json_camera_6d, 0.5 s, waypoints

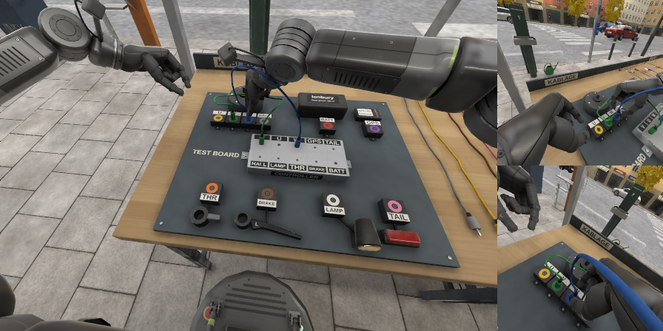R 0 -159 527, -20 58 79, -14 -81 56, 11, tips 15 28 124, 15 65 125, 7 43 74, -10 40 65, -22 39 59. L -170 -203 495, 63 63 46, -38 76 -52, 7, tips 15 -31 124, 15 -62 125, 6 -43 74, -10 -40 66, -22 -39 59. Base. Camera 418, -2 -57 -82
{"right": {"position": [0.000, -0.159, 0.527], "rotation": [-0.969, -0.002, -0.249, -0.143, -0.815, 0.562], "gripper": 0.011, "thumb": [0.015, 0.028, 0.124], "index": [0.015, 0.065, 0.125], "middle": [0.007, 0.043, 0.074], "ring": [-0.010, 0.040, 0.065], "little": [-0.022, 0.039, 0.059]}, "left": {"position": [-0.170, -0.203, 0.495], "rotation": [0.677, -0.156, -0.720, -0.378, 0.765, -0.522], "gripper": 0.007, "thumb": [0.015, -0.031, 0.124], "index": [0.015, -0.062, 0.125], "middle": [0.006, -0.043, 0.074], "ring": [-0.010, -0.040, 0.066], "little": [-0.022, -0.039, 0.059]}, "base": [0.000, 0.000, 0.000]}

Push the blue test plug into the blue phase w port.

{"right": {"position": [0.002, -0.149, 0.537], "rotation": [-0.969, -0.004, -0.248, -0.143, -0.809, 0.570], "gripper": 0.009, "thumb": [0.015, 0.030, 0.124], "index": [0.015, 0.062, 0.125], "middle": [0.006, 0.043, 0.074], "ring": [-0.010, 0.040, 0.066], "little": [-0.021, 0.039, 0.060]}, "left": {"position": [-0.170, -0.202, 0.495], "rotation": [0.677, -0.157, -0.719, -0.378, 0.764, -0.522], "gripper": 0.007, "thumb": [0.015, -0.031, 0.124], "index": [0.015, -0.062, 0.125], "middle": [0.006, -0.043, 0.074], "ring": [-0.010, -0.040, 0.066], "little": [-0.021, -0.039, 0.059]}, "base": [0.000, 0.000, 0.000]}
